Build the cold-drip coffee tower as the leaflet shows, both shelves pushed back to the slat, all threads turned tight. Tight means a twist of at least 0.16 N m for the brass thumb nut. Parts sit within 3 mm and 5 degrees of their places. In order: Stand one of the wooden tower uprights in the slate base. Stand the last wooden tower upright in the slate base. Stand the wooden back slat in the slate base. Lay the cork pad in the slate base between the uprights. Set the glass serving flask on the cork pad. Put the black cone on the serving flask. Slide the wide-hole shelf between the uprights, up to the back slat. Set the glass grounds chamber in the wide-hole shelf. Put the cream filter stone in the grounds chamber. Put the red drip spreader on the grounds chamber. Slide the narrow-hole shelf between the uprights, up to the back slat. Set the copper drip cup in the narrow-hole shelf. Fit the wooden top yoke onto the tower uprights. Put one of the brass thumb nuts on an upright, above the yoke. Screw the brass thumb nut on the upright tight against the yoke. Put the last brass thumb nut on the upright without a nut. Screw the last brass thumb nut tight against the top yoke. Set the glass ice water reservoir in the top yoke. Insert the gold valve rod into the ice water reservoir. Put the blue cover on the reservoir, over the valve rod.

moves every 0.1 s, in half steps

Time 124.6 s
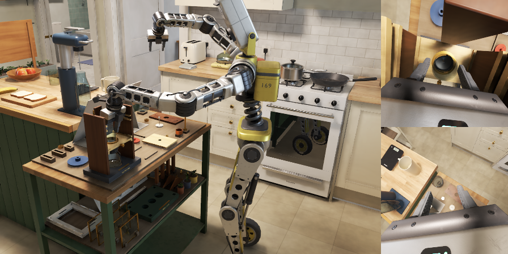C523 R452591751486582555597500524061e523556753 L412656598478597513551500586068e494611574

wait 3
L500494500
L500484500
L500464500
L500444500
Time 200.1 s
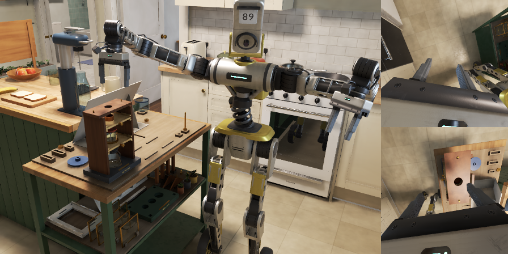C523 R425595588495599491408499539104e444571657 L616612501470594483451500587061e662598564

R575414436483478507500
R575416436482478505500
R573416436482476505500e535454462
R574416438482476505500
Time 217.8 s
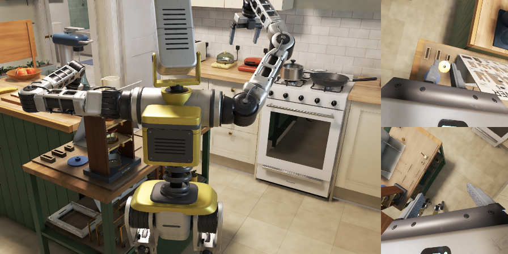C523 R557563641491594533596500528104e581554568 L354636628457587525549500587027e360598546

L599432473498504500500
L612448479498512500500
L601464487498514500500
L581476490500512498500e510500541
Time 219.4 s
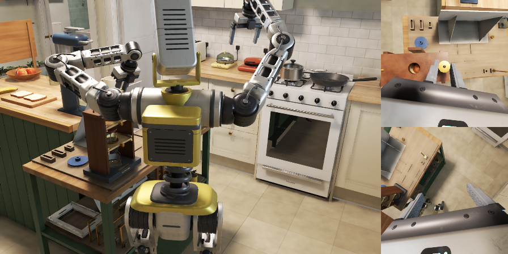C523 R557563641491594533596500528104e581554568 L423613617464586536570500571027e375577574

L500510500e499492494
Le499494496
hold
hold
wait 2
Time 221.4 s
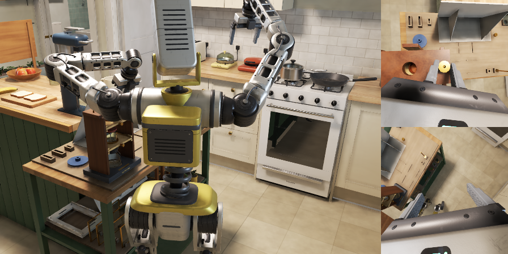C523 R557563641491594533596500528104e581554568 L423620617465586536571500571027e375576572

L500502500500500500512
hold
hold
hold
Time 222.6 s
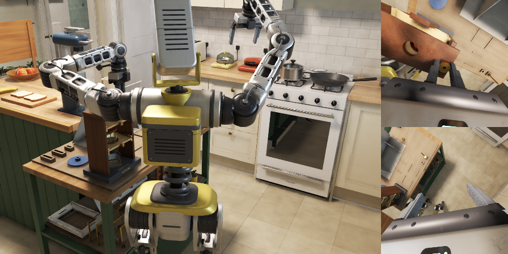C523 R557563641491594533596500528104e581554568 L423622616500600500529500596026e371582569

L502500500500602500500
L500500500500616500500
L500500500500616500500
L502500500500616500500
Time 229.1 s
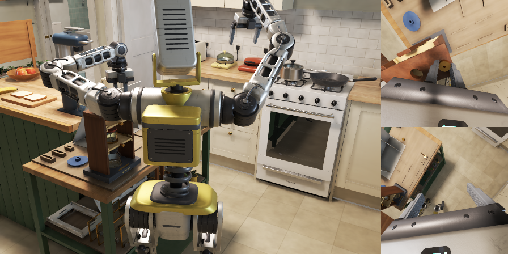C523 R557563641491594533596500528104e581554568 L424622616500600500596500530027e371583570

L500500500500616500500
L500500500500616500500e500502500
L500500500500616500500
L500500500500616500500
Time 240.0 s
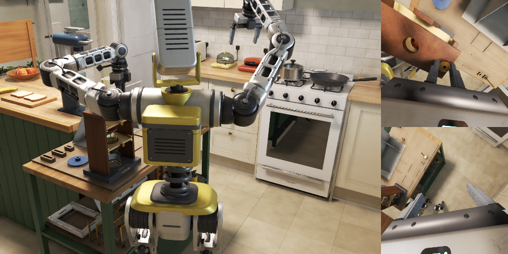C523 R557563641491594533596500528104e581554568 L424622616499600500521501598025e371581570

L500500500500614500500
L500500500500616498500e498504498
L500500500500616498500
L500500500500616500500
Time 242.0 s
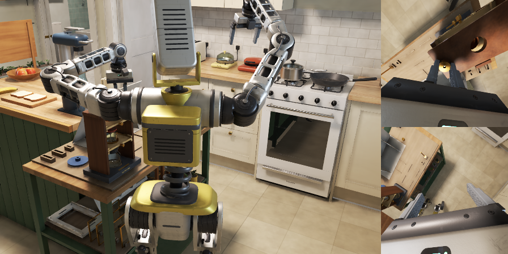C523 R557563641491594533596500528104e581554568 L424623616501600500401501485025e371587571

L500500498500608500500
L500500498500570500500
hold
hold
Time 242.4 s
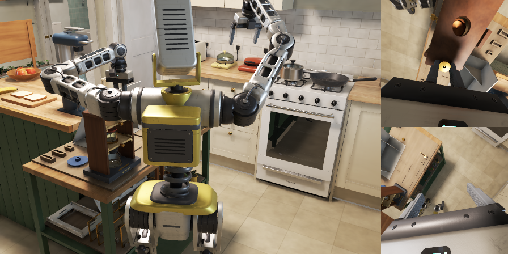C523 R557563641491594533596500528104e581554568 L424623616500600500407500536025e371588571

hold
L500500500498496500511
L500500500498488500500
L500500500500452500500
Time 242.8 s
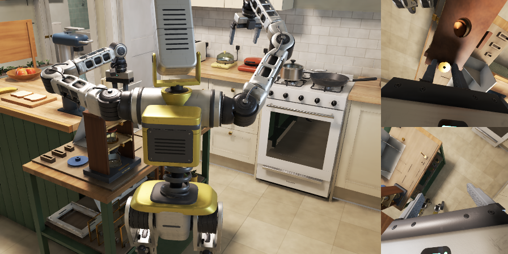C523 R557563641491594533596500528104e581554568 L424623616500600499404501529036e371588572

L500500500500412500500e499492496
L500498500500392500500
L502498500500386500500
L502500500500384500500
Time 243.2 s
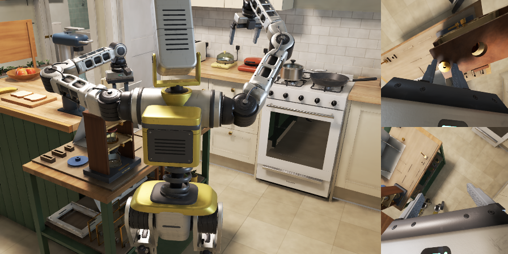C523 R557563641491594533596500528104e581554568 L424622616501600500412501453036e371587571

L500500500500382500500e499490496
L500500500500382500500
L500500500500384500500
L500502500498384500500
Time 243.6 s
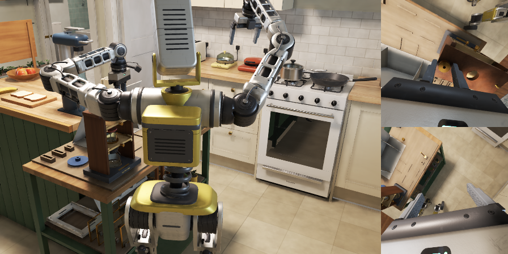C523 R557563641491594533596500528104e581554568 L424622616501600501468501405036e370586570

L500500500498384500500
L500500500500384500500e502490498
L500500500500384500500
L500498500500382500500
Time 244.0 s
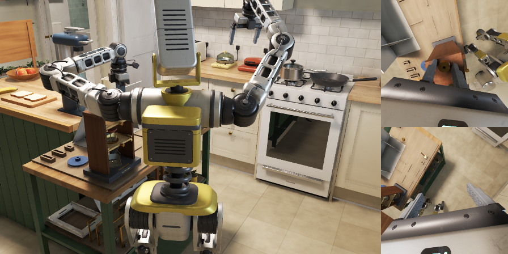C523 R557563641491594533596500528104e581555568 L424622616501600501559500419036e370585570

L500500500498382500500
L500500502500384500500e500492498
L500500500500384500500
L500498500500384500500
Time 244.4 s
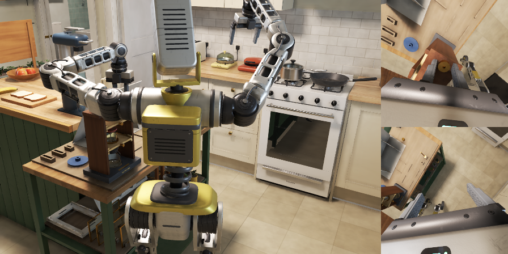C523 R557563641491594533596500528104e581554568 L424622616500600501598500481036e371584570

L498500500500384500500
L500500500500384500500e499492496
L500500500500382500500
L500500500500382500500
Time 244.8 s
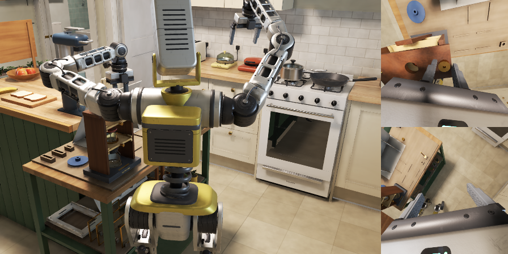C523 R557563641491594533596500528104e581554568 L424622616499600501572500570036e371582570

L500500500500384500500
L500500500500384500500e499490496
L500500500500392500482
L500500500500434500500
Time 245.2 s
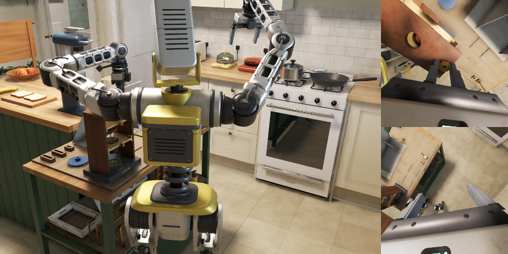C523 R557563641491594533596500528104e581554568 L424622616499600500501500600027e371581569

L500500500500486500500
L500500500500546500500
L500500500500592500500
L500500500500612500500e498504498
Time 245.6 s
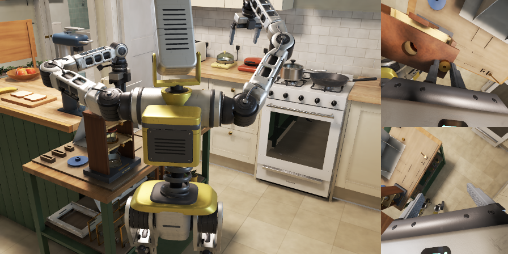C523 R557563641491594533596500528104e581554568 L424622616499600500541500591027e371582570

L500500500500616500500
L500500500500616498500
L500500500500616498500
L500500500500616500500e498502498
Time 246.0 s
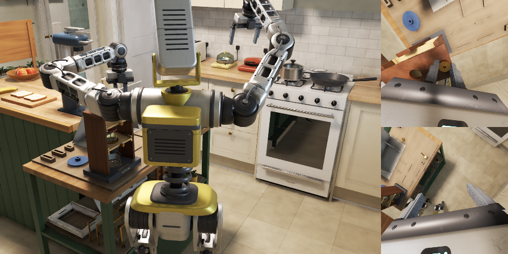C523 R557563641491594533596500528104e581554568 L424622616500600500595500530027e371583570

L500500500500616500500
L500500500500616500500
L500500500500616500500
L500500500500616500500e500500500
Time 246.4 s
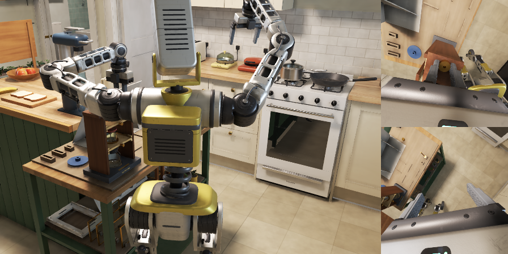C523 R557563641491594533596500528104e581554568 L424622616500600500586500448027e371584570

L502500500500616500500
L502500500500616500500
L500500500500618498500
L500500500500618498500
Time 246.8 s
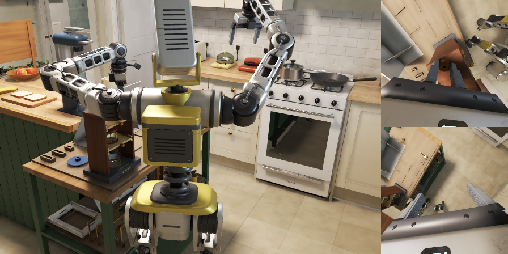C523 R557563641491594533596500528104e581554568 L424622616501600500517500401027e371585570

L502500500500616500500e500502502
L502500500500616500500
L500500500500616500500
L500500498500616500500
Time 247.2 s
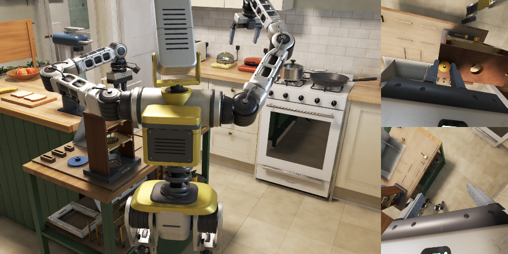C523 R557563641491594533596500528104e581554568 L424622616500600500446500416027e371586571

L500500498500616500500e500502500
L502500500500616500500
L502500500500616500500
L500500500500616500500e500500500
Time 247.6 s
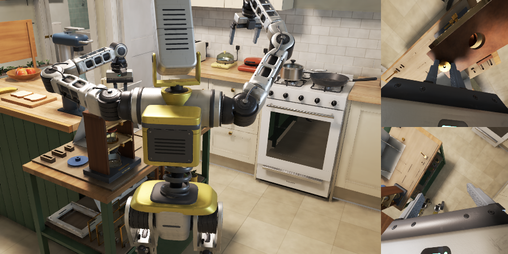C523 R557563641491594533596500528104e581554568 L424622616500600500400500495027e371587572

L500500498500608500500
L500500498500570500500
L500500500
hold
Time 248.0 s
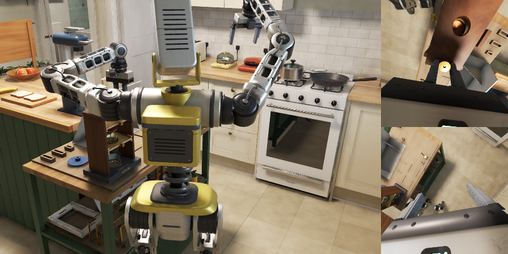C523 R557563641491594533596500528104e581554568 L424623616500600500407500536027e371588571

hold
L500500500500496500510
L500500500500488500509
L500500500500452500500
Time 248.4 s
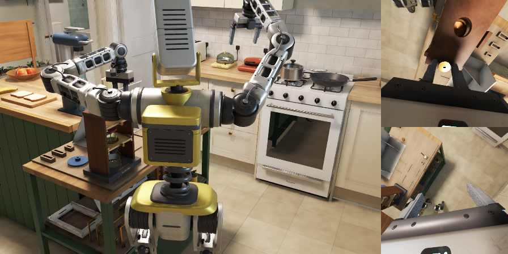C523 R557563641491594533596500528104e581554568 L424623616500600500404500529036e371588572

L500500500500414500500
L500500500500392500500
L500500500500388500500e497492494
L500500500500386500500
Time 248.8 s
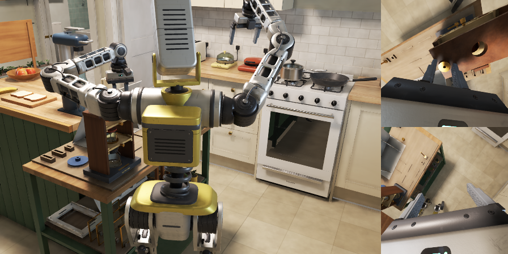C523 R557563641491594533596500528104e581554568 L424623616500600500407500463036e371587571

L500500500500384500500
L500500500500384500500
L500500500500386500500e499492496
L500500500500386500500
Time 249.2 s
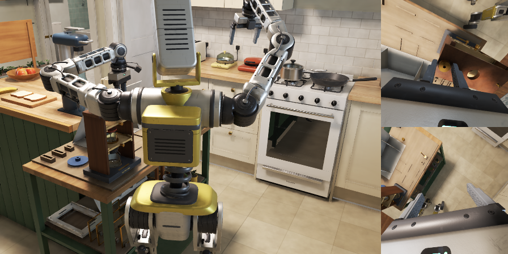C523 R557563641491594533596500528104e581554568 L424623616500600500476500403036e371586571

L500500500500384500500
L500500500500384500500
L500500500500386500500e499490496
L500500500500386500500
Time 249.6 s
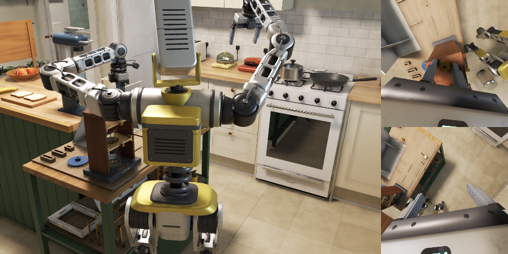C523 R557563641491594533596500528104e581554568 L424623616500600501556500417036e370585570

L500500500500384500500
L500502500500384500500
L500500500500386500500
L500500500500386500500e499490496
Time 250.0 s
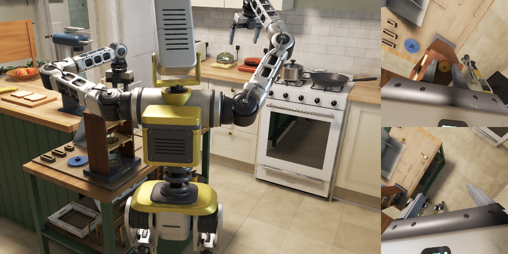C523 R557563641491594533596500528104e581554568 L424623616500600501597500477036e371584570

L500500500500384500500
L500500500500384500500
L500500500500394498482
L500500500500436498500
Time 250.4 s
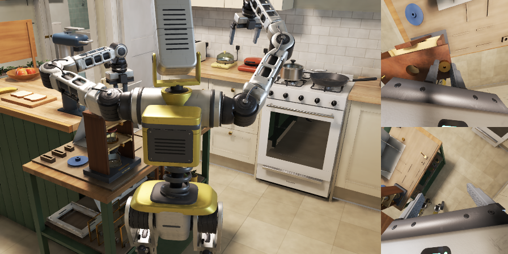C523 R557563641491594533596500528104e581554568 L424623616500600500580500561027e371583570

L500500500500486500500
L500500500500548500500
L500500500500594500500e500500500
L500500500500616500500
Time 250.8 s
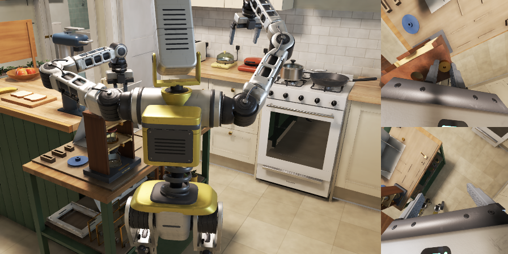C523 R557563641491594533596500528104e581554568 L424623616500600500597500523027e371583570

L500500500500618500500
L500500500500620500500
L500500500500620500500e500502500
L500500500500620500500
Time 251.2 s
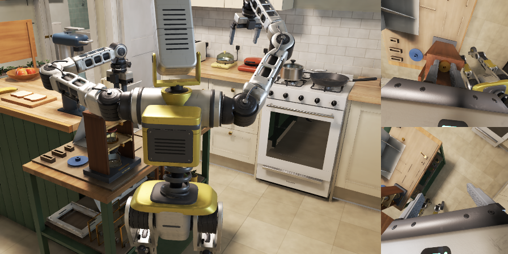C523 R557563641491594533596500528104e581554568 L424623616500600501580500440027e371584570

L500500500500610500500
L500500500500570500500
L500500500500528500500
hold
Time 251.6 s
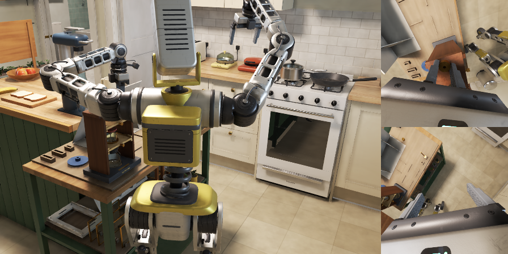C523 R557563641491594533596500528104e581554568 L424623616500600501548500412027e371585570

hold
L500500500500526500500
L500500500500556500500
L500500500500568500500e500500500
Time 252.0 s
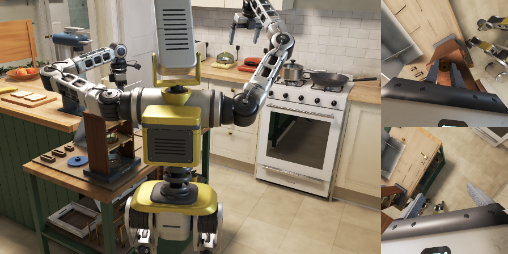C523 R557563641491594533596500528104e581554568 L424623616500600501530500405027e371586570

L502500500500568500500
L502500500500568500500
L500500500500568500500
L500500500500568500500
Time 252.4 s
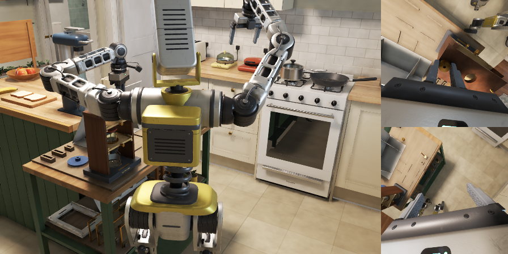C523 R557563641491594533596500528104e581554568 L424623616500600500474500403027e371586571

L500500498500566500500e500496498
L500500498500550500500
L502500500500534500500
L502500500498526500500
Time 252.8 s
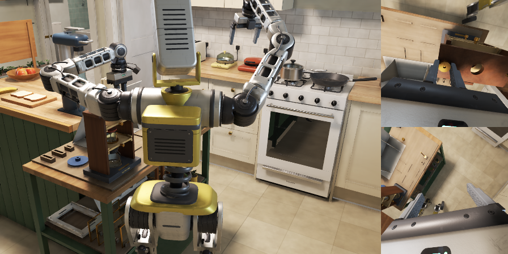C523 R557563641491594533596500528104e581554568 L424623616500600500444500417027e371586571

L500500500498524500500
L500500498500522500500
L500500498500522500500
L500500500500524500500
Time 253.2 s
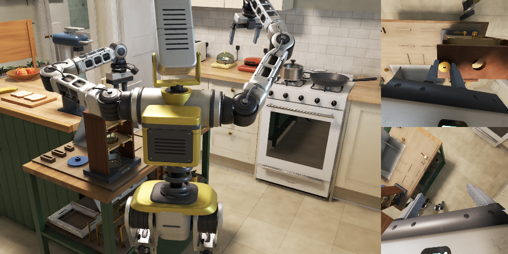C523 R557563641491594533596500528104e581554568 L424623616500600500433500426027e371586571

L500500500500500500500
hold
L500500500500492500500
hold
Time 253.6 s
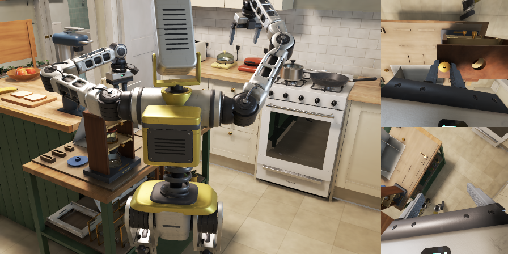C523 R557563641491594533596500528104e581554568 L424623616500600500433500426027e371587571

hold
L500500500500520500500
L500500500500538500500
L500500500500532500500
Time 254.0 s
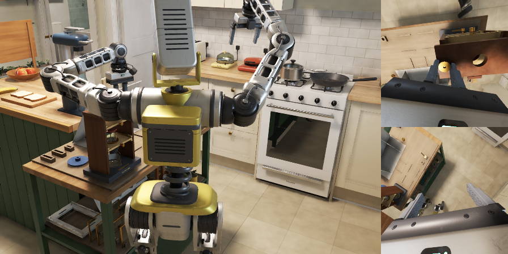C523 R557563641491594533596500528104e581554568 L424623616500600500422500437027e371587571

hold
hold
hold
L500500498500522500500
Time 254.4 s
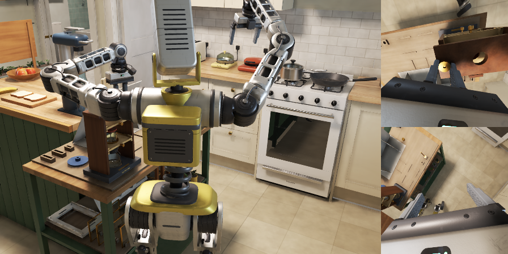C523 R557563641491594533596500528104e581554568 L424623616500600500420500439027e371587571

L500500498500540500500
L500500500500532500500
L500500500
hold
